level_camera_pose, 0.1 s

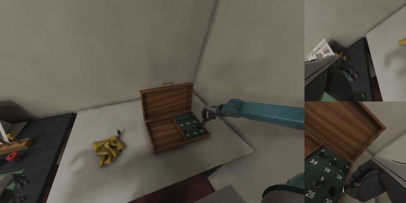R 349 513 435, 0 100 0, -9 0 100, 10, tips 15 35 124, 24 58 125, 6 62 126. L -479 494 75, -6 100 6, 64 9 -77, 36, tips 15 -22 124, 24 -72 125, 6 -72 125. Base. Camera 1439, 0 64 77, 100 0 0
R587628359500600500491500600010t500500500i500500500m500500500 L380623269494600506564509423036t500500500i500500500m500500500 B500500500

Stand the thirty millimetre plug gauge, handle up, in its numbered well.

R584634359500600500486500599000t500509498i500497499m500494498 L380623269494600507564509423036
